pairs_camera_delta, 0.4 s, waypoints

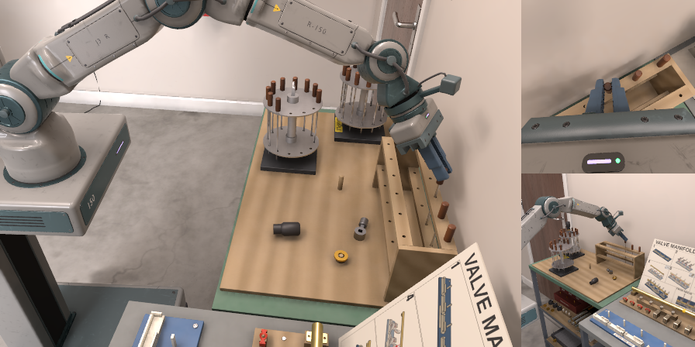R 324 -5 785, 54 82 20, -54 52 -66, 11. Camera 691, 0 -79 -61

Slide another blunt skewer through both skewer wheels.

position x=-7 y=-116 z=-81 rotation rx=+0.0 ry=+0.1 rz=+0.0 grip=-11
